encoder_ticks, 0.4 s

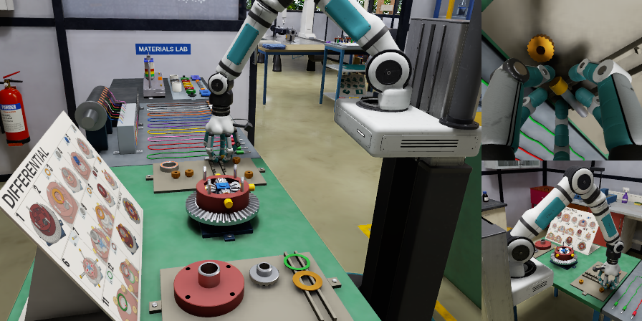R joints 20 39 110 0 32 -30, 524 -172 26, 0 0 -100, 99 17 0, 37, tips 0 -27 147, 26 -8 147, 15 21 147, -16 22 147, -26 -8 147. Torso joints 693. Base. Camera 565 1079 513, -8 -92 -37, -100 8 2
2280,2489,3299,2048,2406,1705,37,0,-27,147,26,-8,147,15,21,147,-16,22,147,-26,-8,147,693,0,0,2048

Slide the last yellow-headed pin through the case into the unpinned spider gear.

2281,2493,3299,2050,2402,1701,27,0,-22,147,21,-7,147,12,16,147,-13,18,147,-21,-6,147,693,0,0,2048
